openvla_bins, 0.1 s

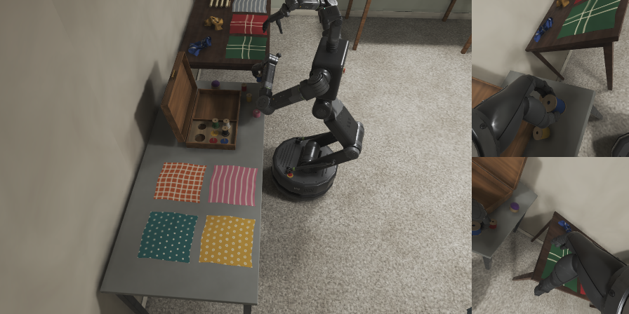R 250 -852 2221, 1 63 78, -99 -12 12, 96, tips 15 -12 123, 21 106 124, 4 106 125, -13 107 122, -28 104 102. L 157 -545 2232, 2 62 78, 71 54 -45, 29, tips 16 -23 124, 24 -68 125, 6 -66 126, -10 -43 56, -22 -42 51. Base. Camera 2336, -2 -62 -78

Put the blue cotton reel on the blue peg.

128 128 128 128 128 128 255 128 128 128 128 128 128 128 128 128 128 128 128 128 128 128 122 135 119 128 128 128 38 128 128 128 128 128 128 128 128 128 128 128 128 128 128 128 128 128 128
